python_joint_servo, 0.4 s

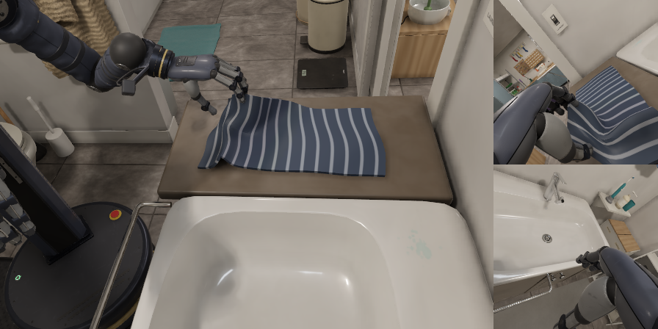R joints 111 0 -94 81 -106 84 -98, 553 101 1092, 0 0 -100, 100 0 0, 96, tips 15 -12 123, 21 106 124, 4 106 125, -13 107 122, -28 104 102. L joints -14 24 29 132 -4 -73 35, 415 505 922, 34 33 -88, -62 -63 -47, 64, tips 15 -7 124, 21 -85 125, 4 -87 125, -13 -86 122, -28 -88 109. Torso joints 664. Camera 980 195 1434, -58 34 -74, 61 78 -12
right.servo_j([1.930, 0.000, -1.637, 1.415, -1.847, 1.470, -1.706])
right.gripper.move(0.096)
right.move_thumb(0.015, -0.012, 0.123)
right.move_index(0.021, 0.106, 0.124)
right.move_middle(0.004, 0.106, 0.125)
right.move_ring(-0.013, 0.107, 0.122)
right.move_little(-0.028, 0.104, 0.102)
left.servo_j([-0.246, 0.427, 0.503, 2.312, -0.062, -1.266, 0.617])
left.gripper.move(0.064)
left.move_thumb(0.015, -0.007, 0.124)
left.move_index(0.021, -0.085, 0.125)
left.move_middle(0.004, -0.087, 0.125)
left.move_ring(-0.013, -0.086, 0.122)
left.move_little(-0.028, -0.088, 0.109)
torso.move(0.664)

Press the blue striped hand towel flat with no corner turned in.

right.servo_j([1.927, 0.010, -1.638, 1.418, -1.848, 1.465, -1.711])
left.servo_j([-0.239, 0.426, 0.491, 2.315, -0.073, -1.274, 0.618])
left.move_index(0.020, -0.087, 0.125)
left.move_middle(0.004, -0.085, 0.125)
left.move_little(-0.028, -0.089, 0.109)
